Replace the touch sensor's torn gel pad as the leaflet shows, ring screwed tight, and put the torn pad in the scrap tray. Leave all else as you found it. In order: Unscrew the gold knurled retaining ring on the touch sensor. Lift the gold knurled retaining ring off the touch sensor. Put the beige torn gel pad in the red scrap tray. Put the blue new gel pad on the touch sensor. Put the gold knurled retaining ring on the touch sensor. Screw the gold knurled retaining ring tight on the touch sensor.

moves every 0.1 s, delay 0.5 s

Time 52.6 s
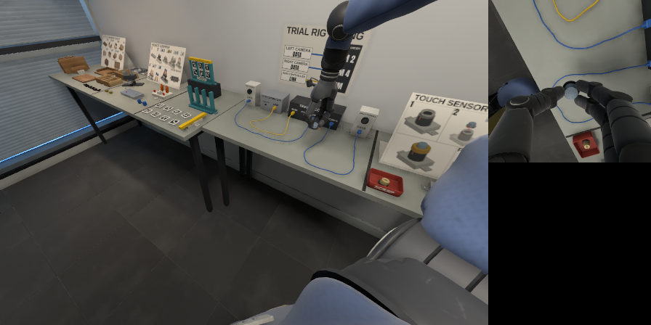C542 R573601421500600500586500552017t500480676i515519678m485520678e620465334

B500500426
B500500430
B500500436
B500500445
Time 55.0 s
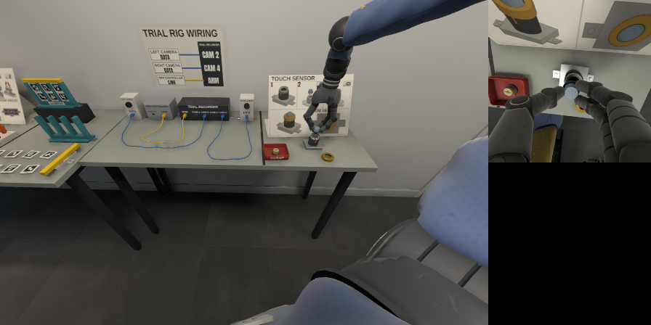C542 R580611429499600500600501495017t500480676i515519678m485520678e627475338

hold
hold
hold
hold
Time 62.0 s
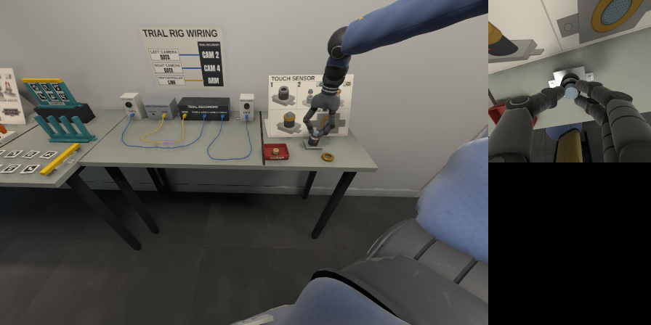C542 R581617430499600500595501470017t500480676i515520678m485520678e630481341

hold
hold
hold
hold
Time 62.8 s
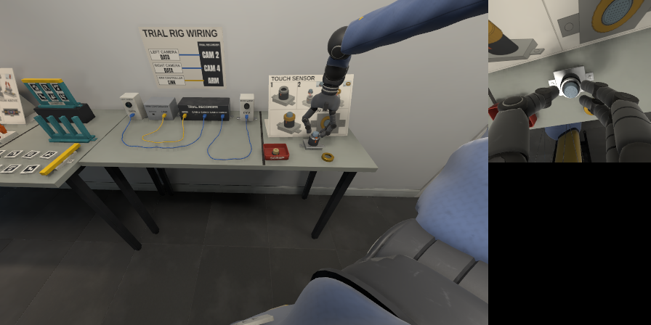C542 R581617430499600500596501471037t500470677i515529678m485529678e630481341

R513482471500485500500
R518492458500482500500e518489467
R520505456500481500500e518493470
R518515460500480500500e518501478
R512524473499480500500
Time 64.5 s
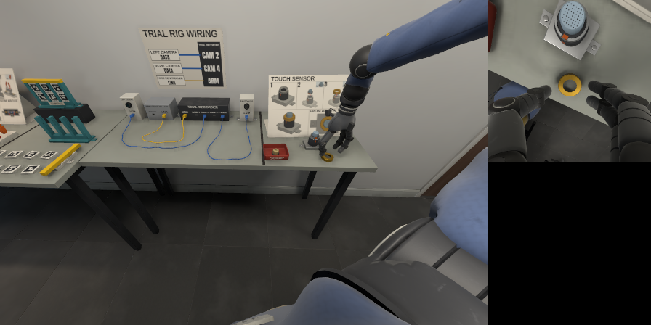C542 R593626406500600500592500538065t500456677i515543678m485543678e637475327

R498511500t500505499i500496499m500496499
R499514500t500502500i500498500m500498500
R500514499t500505499i500495499m500495499
R500510498t500499500i500501500m500499500
R499505498i500501500
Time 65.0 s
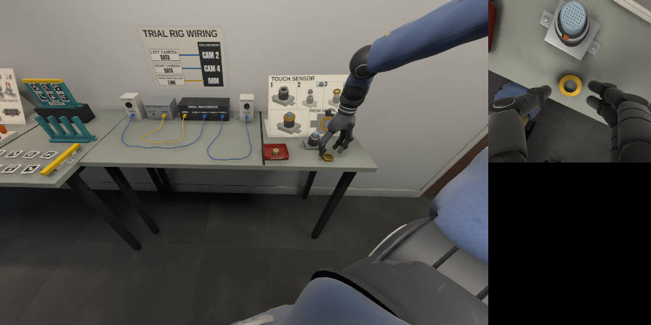C542 R592626406500600500592500538065t500456677i515543678m485543678e637475327

R499501499m500501501
hold
Rm500501501
Rt500504500i500497500m500496500
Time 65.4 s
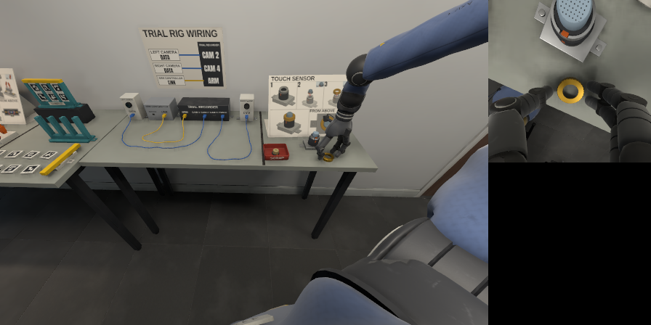C542 R592633406500600499592500538056t500460676i515539678m485539678e638479330

Rt500511500i500489500m500488500
Rt500511500i500489500
Rt500511500i500489500m500489500
Rt500501500i500501500m500499500
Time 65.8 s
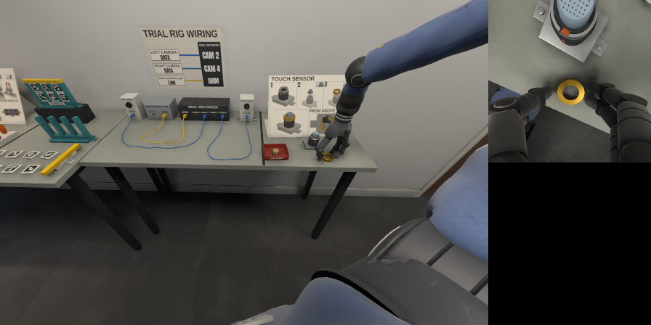C542 R592634406500600500592500538059t500458676i515540678m485540678e638480331

Rt500505498i500498499m500496499
Rt500509497i500495498m500493498
Ri500494498
Rt500510497i500492498m500490498
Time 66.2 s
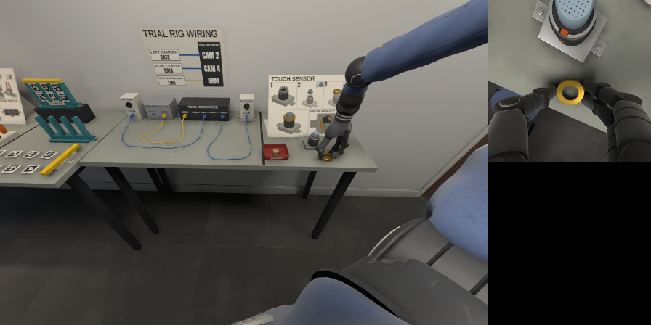C542 R592634407501600500592499538044t500466677i515532678m485533678e637480331

hold
hold
R499496498t500510498
R499490498
R499480499501498501500
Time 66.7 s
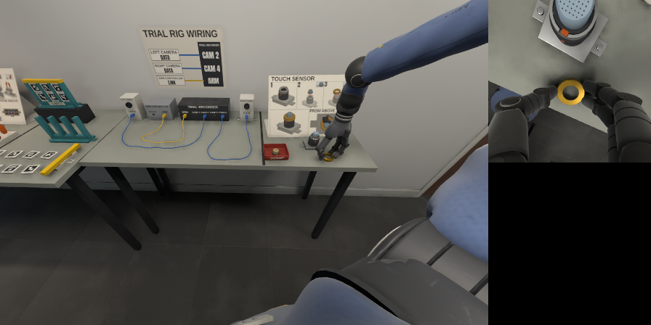C542 R592634407501600500592500538043t500467676i515532678m485533678e637480331

R499470499501496501500
R499460501500495500500
R496454506499495500500
R490457519499495500500
R485467530500494500500
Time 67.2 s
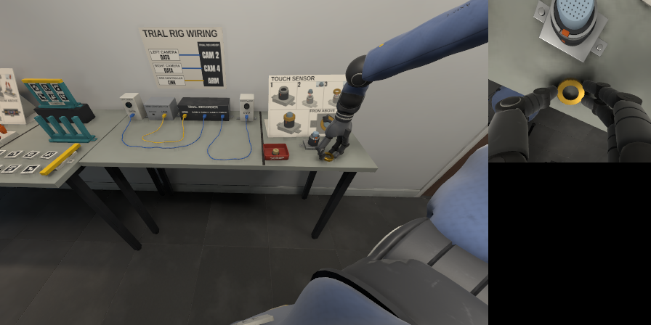C542 R592632406500600500592500538042t500467676i515532678m485533678e637479330

R482482536500494500500
R482496536500494500500
R485505531500495500500
R488509523501495500500
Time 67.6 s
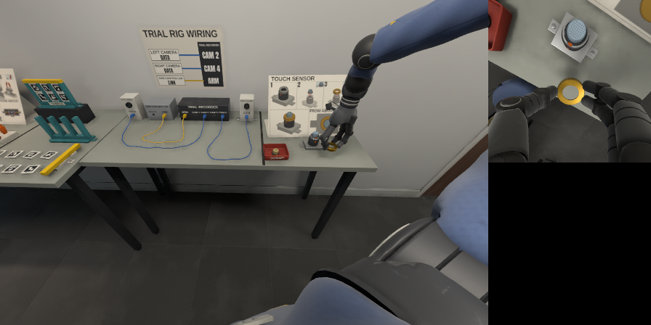C542 R591617408499600500590501544042t500467676i515532678m485533678e635470324

R493512512501495500500
R497514503501496500500
R499511500
R500506499501499500500
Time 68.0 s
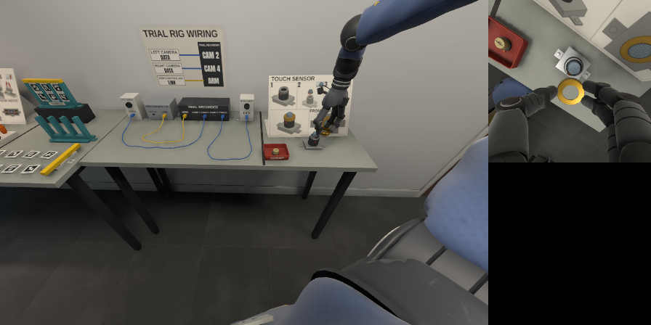C542 R584608423499600499585501552042t500467676i515532678m485532678e624466332

R500501498
R499499498
hold
hold
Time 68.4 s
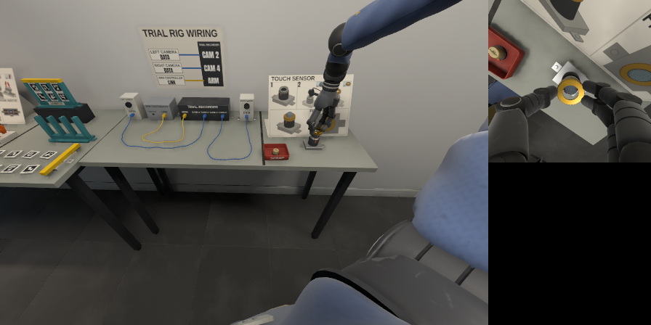C542 R581614429500600499581501558042t500467676i515532678m485532678e618469340

hold
hold
hold
R500498498500496500500
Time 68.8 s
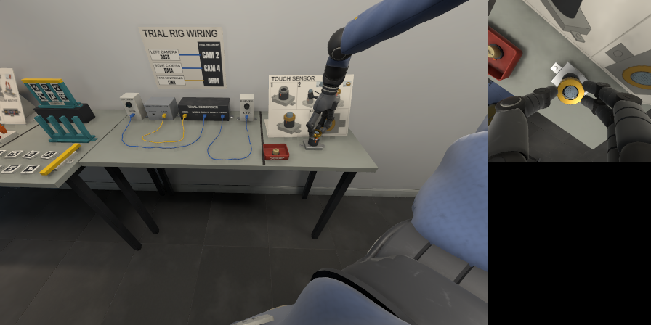C542 R581616429500600500581500559042t500467676i515532678m485532678e619470341

R501499498500488500500
R500501498500487500500
R499503499
R500503499
R500503499
R500503498
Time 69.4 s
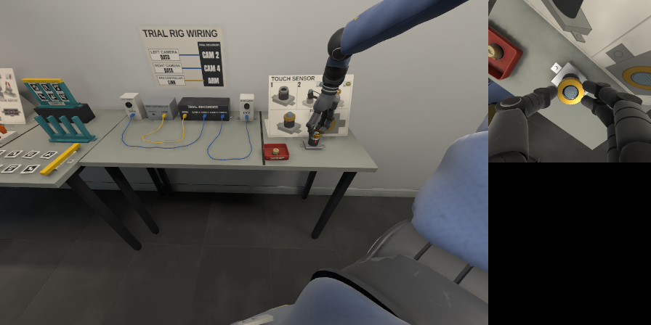C542 R581616429500600500579500561042t500467676i515532678m485532678e618470341

R499504498
hold
R500498499
hold
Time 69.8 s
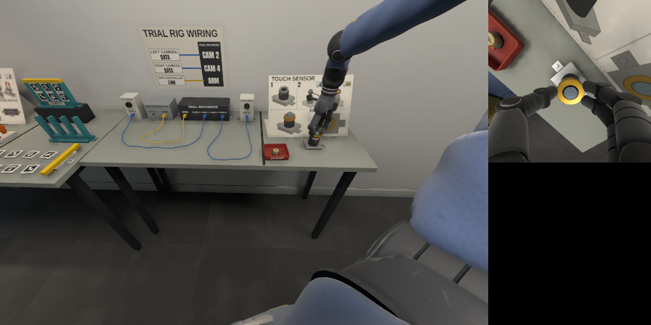C542 R582618429500600499572500569042t500467676i515532678m485532678e617469342

hold
hold
hold
hold
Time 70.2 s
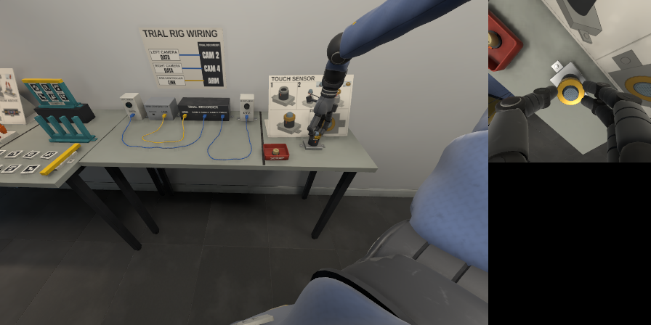C542 R581619430500600500572500569042t500467676i515532677m485532678e617470342

R499499498501508500500
R499499498501517500500t500511497i500492499
R499499499500528500500
R499499499499537500500
R499499499500543500500
R499499499500547500500
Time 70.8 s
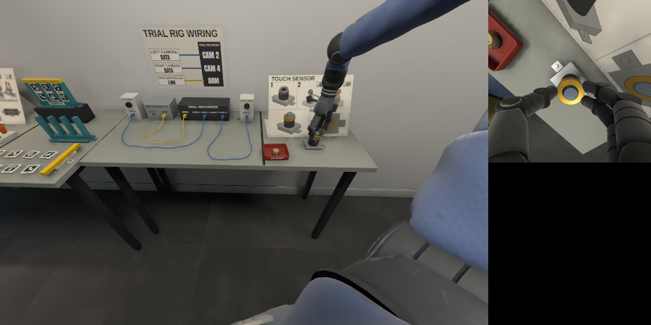C542 R582619429500600500573500568042t500467676i515532677m485532678e617470342

R500499499500549500500
R500499499500550500500
R500499499500550500500
R500499500500550500500
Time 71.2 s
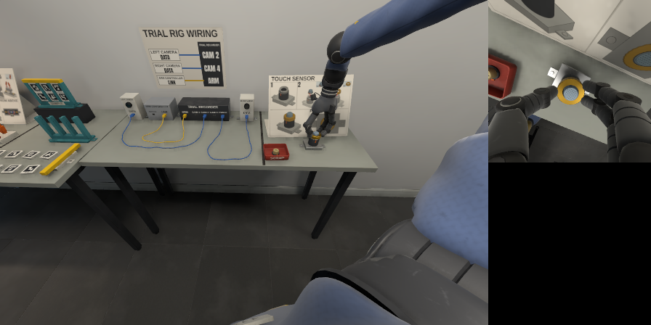C542 R581619430500600500593500536042t500467676i515532678m485532678e622474342

R500499499499549500500e513522505
R500499499499550500500
R500499499500549500500
R500499499500549500500
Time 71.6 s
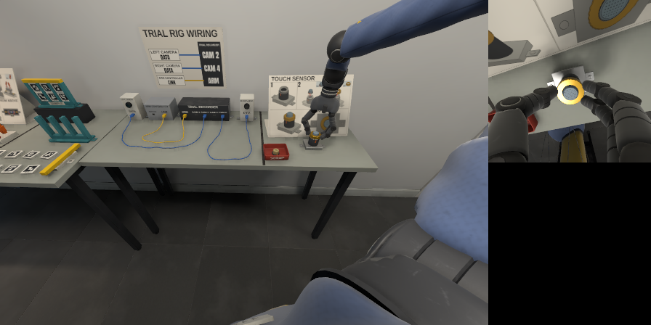C542 R581619430500600501590500456042t500467676i515532678m485532678e629481342

R500499499500549500500
R500499499500549500500
R500499498500549500500
R500499498499550500500
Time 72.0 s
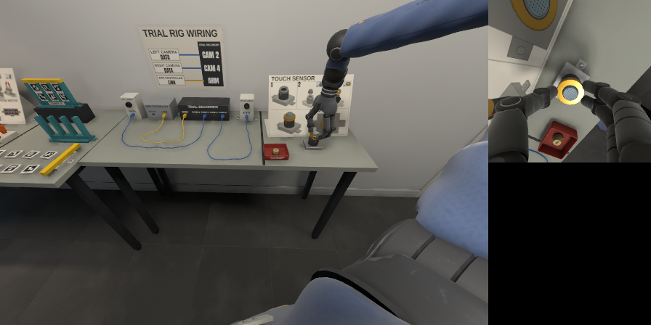C542 R582619430500600500535500406042t500467676i515532678m485532678e634488343

R500499498499550500500
R500499498500549500500
R500499498500549500500e507517503
R500498498500548500500
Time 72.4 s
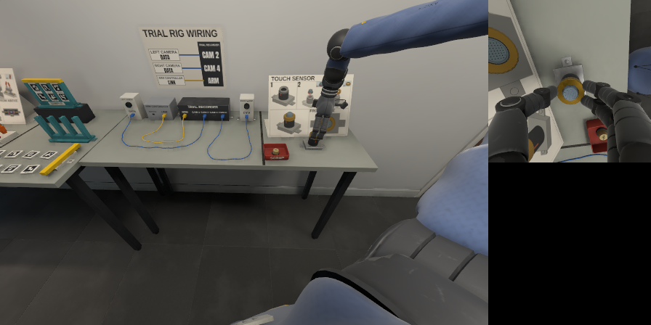C542 R582619430500600500472500404042t500467676i515532678m485532678e638495343

R500499498500548500500
R499499498500547500500
R499498498499546500500
R499499499499546501500
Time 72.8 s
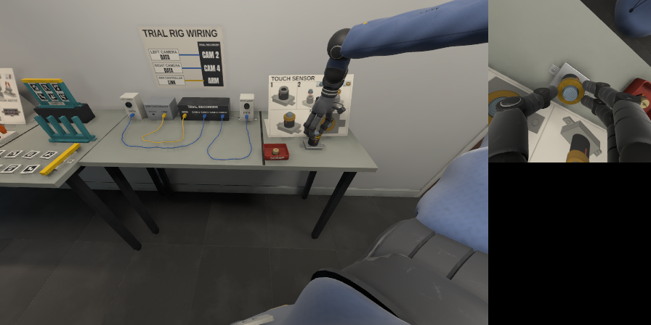C542 R582619430500600500409500458042t500467676i515532678m485532678e641500343

R499499498500547500500e505513502
R499498498500547500500
R499499499500547500500
R499499499500547500500
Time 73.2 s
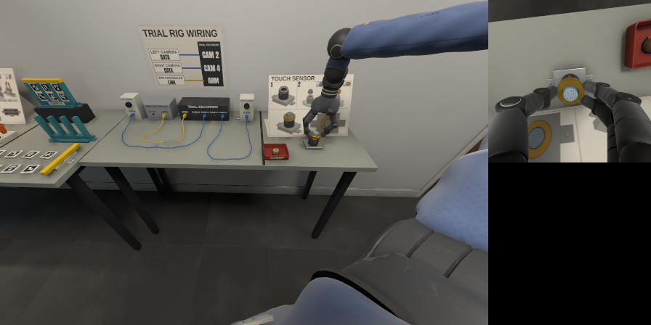C542 R582619429501600500404501528042t500467676i515532678m485532678e644505344

R499499499500547500500
R499499499500545501500
R498499499500540501500e497493500
R499499499500531500500t500507499i500494499m500494499e490479500
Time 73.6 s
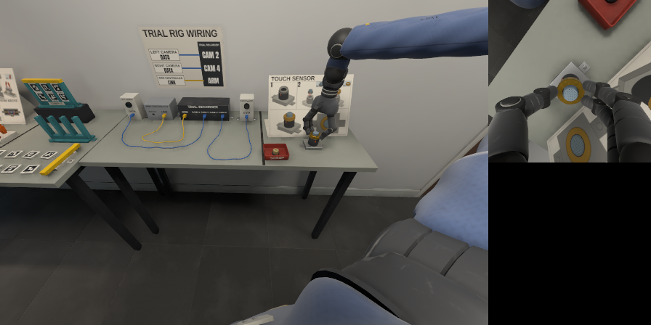C542 R582620429500600499446500584042t500467676i515532678m485532678e645509344

Rt500502500i500499500m500499500e490480500
R499498499500500500500t500499500i500501500m500501500e493487500
R500499499500492500500t500498500i500503500m500502500e493488500
R500499499501485500500t500497500i500504500m500504500
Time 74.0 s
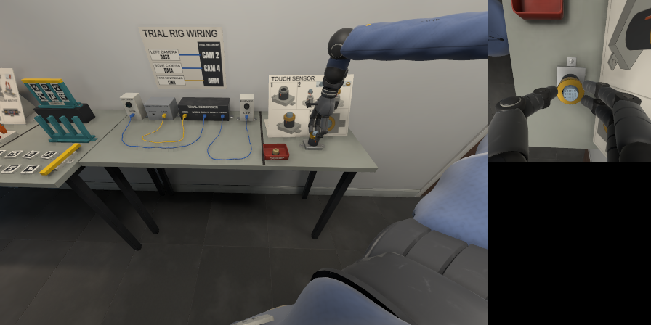C542 R581620429499600500512501599042t500467676i515532678m485532678e646511344

R500498499501473500500t500495500i500506500m500505500
R500498499500463500500t500495500m500505500
R500498499500457500500m500503500
R500498499501454500500
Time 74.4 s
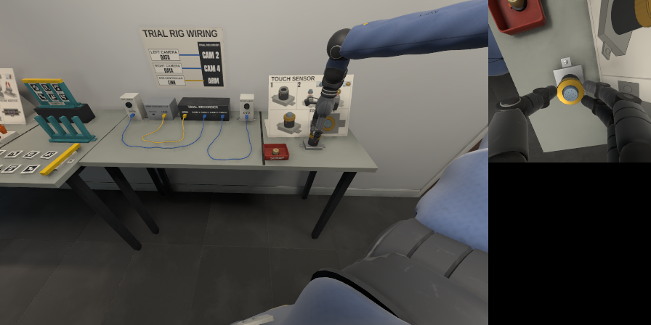C542 R581620429500600499530501595044t500466677i515533678m485533678e643503344

R500498499501452500500
R500499499500451500500
R500499499500450500500
R499498499501450500500
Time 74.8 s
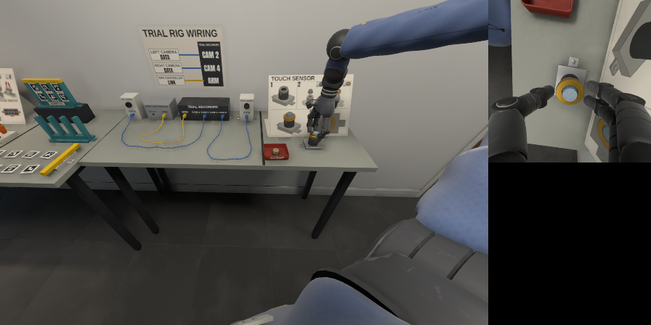C542 R582620429500600499484501599055t500460677i515538678m485538678e640498343

R499498498501450500500
R500498498500450500500e486484502
R500498499500453500500
R499499500501457500500e493495503
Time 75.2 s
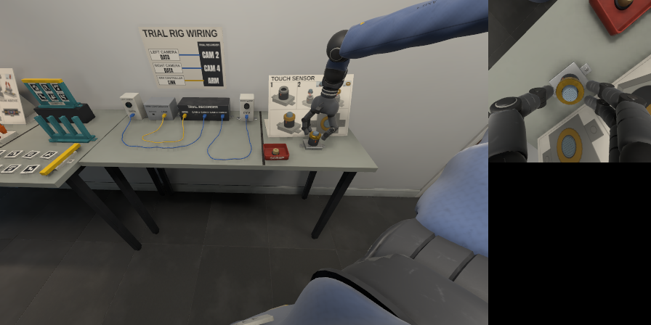C542 R582620430500600499422500562057t500459677i515539678m485539678e637493343

R499499499501457500500
R500499499501454500500
R499498499501452500500
R499498499501451500500
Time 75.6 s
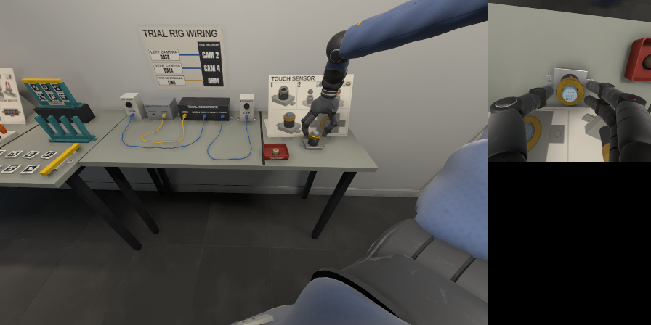C542 R582620430500600499400500492057t500459677i515539678m485539678e632485343

R499498499501451500500
R499499498500450500500
R499499498500450500500
R499498499501451500500
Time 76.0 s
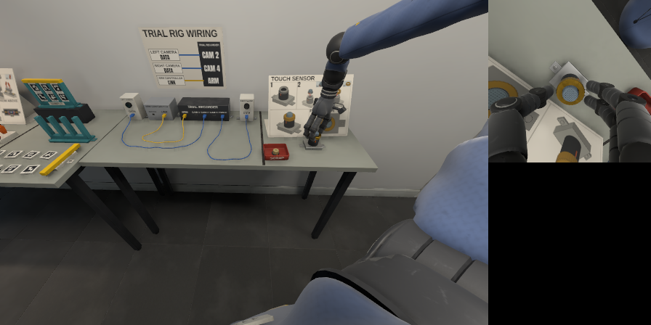C542 R582620430500600500422500437057t500459677i515539678m485539678e627480343

R499498499501451500500
R499498498501450500500
R499498498501449500500t500503500i500497500m500497500
R499498498500454501500t500511500i500489500m500489500e494499503
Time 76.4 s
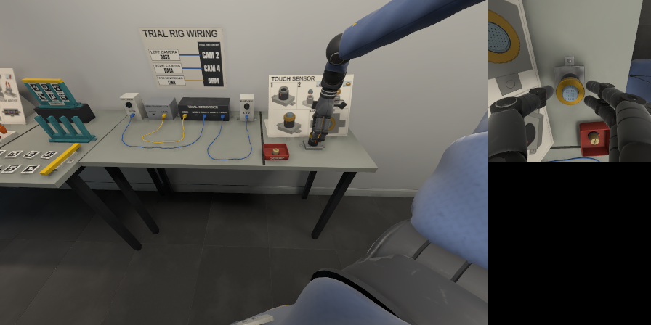C542 R582621430500600500496500400057t500459677i515539678m485539678e620474343

R500498498500463500500t500512500i500488500m500488500e514513502
R501499499501479500500t500501500i500498500m500499500e522518502
R500499499t500503499i500498499m500499499e517515503
R499499499500501500500t500508497i500495498m500496498e512513504
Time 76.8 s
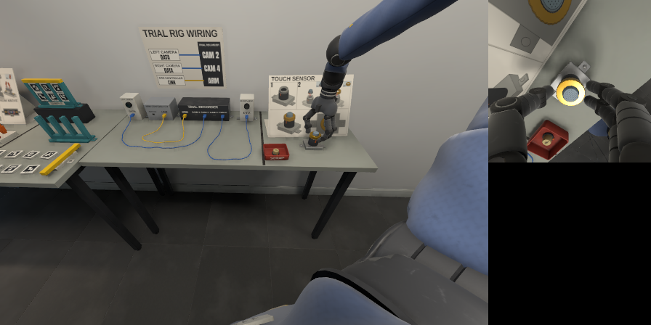C542 R581621430500600500566500425057t500459677i515539678m485539678e612467343

R499499499500503500500t500512497i500493498m500493498e510513504
Ri500493498m500492498e507510503
R499498498500501500500t500512497i500491498m500490498
Ri500490498
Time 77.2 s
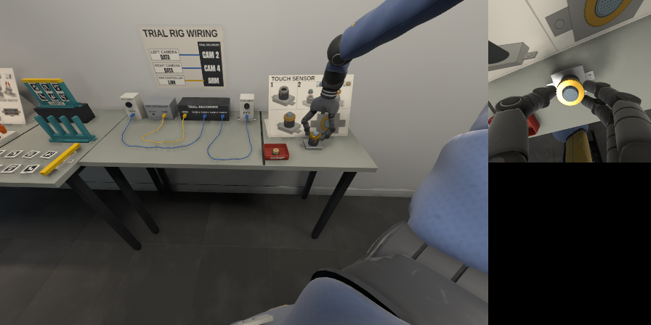C542 R581621430500600501592501461046t500464677i515533679m485533679e614468343

hold
R499498499500501500500
R500498499500513500500
R500498499500528500500
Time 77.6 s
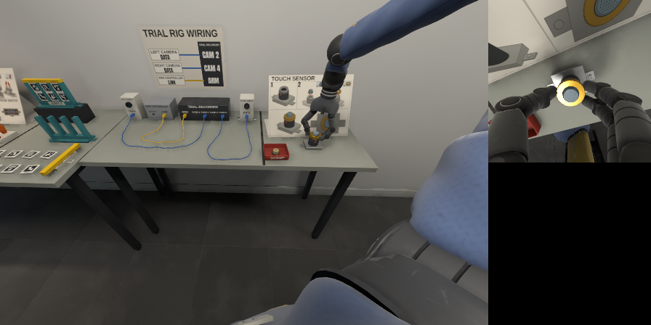C542 R581621430500600501591501458043t500467676i515533678m485533678e619471342

R500498499500540500500
R500498499500547500500
R500498499500550500500
R499498499499550500500
R499498499499549500500
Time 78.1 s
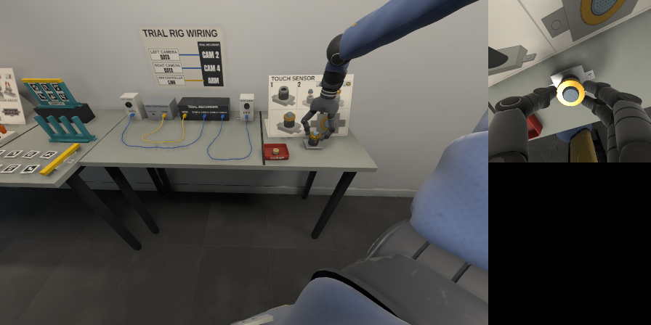C542 R581621430500600500587500451043t500467676i515532678m485532678e620472342

R499498499500549500500
R499498499500549500500
R500498499500549500500
R499498499499549500500
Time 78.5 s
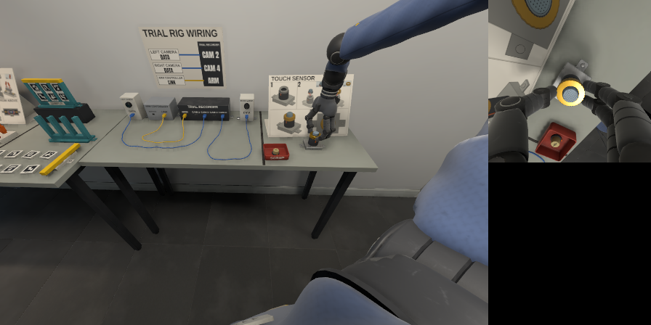C542 R582621430500600501538501407043t500467676i515532678m485532678e627479342

R499498499499548500500
R499498499500548500500
R499498499500549500500
R499498499500549500500
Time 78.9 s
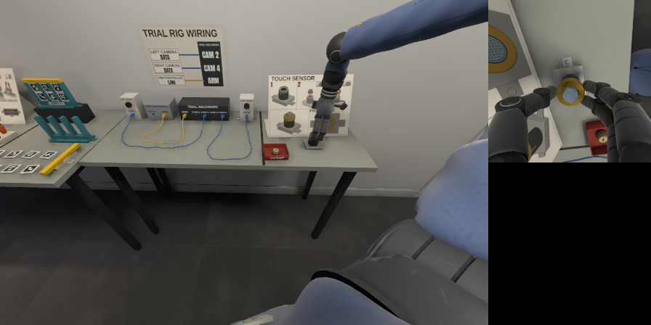C542 R582621430500600500465500406043t500467676i515532678m485532678e633486343

R499498499500549500500
R499497499500549500500
R499498499500549501500
R498498499500549501500
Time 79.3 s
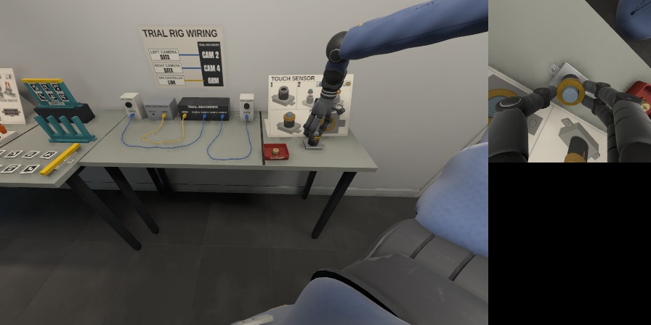C542 R582621430500600500411500454043t500467676i515532678m485532678e637493343

R499497499500549500500
R499498500500548500500
R499497500500549500500
R499497500500549501500
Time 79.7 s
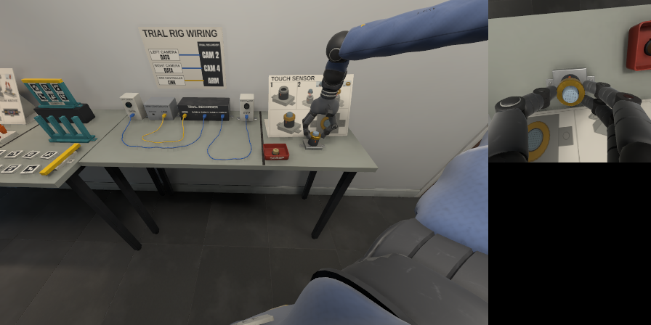C542 R582621429501600500404501527043t500467676i515532678m485532678e640499344

R499498500500548501500
R499498500500543500500e499501502
R499497500500534500500t500510497i500493498m500493498e497495501
R499497500501519500500t500504499i500498499m500498499
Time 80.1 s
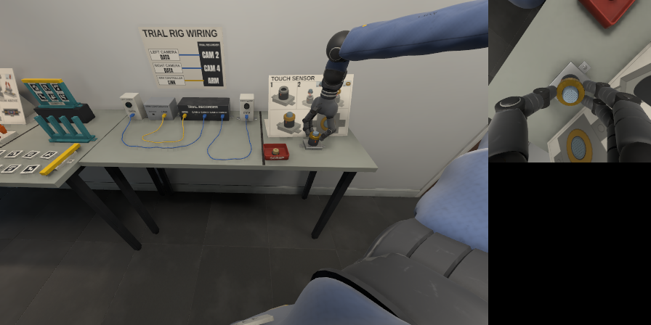C542 R582621429500600499447501585043t500466676i515532678m485532678e643504344

R500498499501504500500t500499500i500501500m500501500
R500497499500494500500t500498500i500502500m500502500
R499497499500488500500t500497500i500503500m500503500
R499498499501477500500t500497500i500504500m500504500
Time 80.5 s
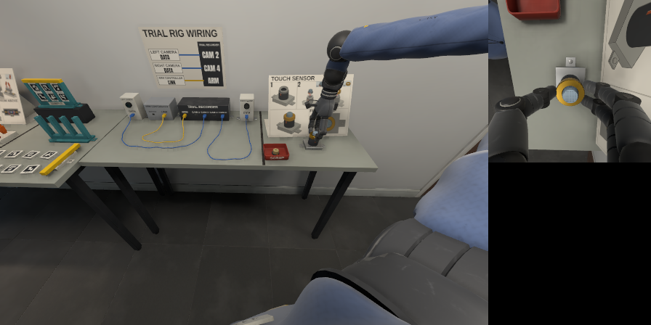C542 R581621429500600499515501599043t500466676i515532678m485531678e644506344

R500499499501465500500t500496500i500506500m500505500
R500498499500458500500t500497500i500504500m500504500e490484501
R500498498500455499500t500499500
R499498498501453499500
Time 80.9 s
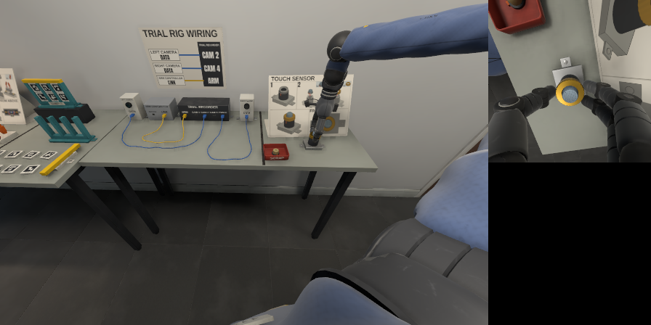C542 R581621429499600499527501596047t500464677i515533678m485533678e644505344

R500498499501453500500
R501498499500452500500
R500498499500451500500
R499498499500450500500
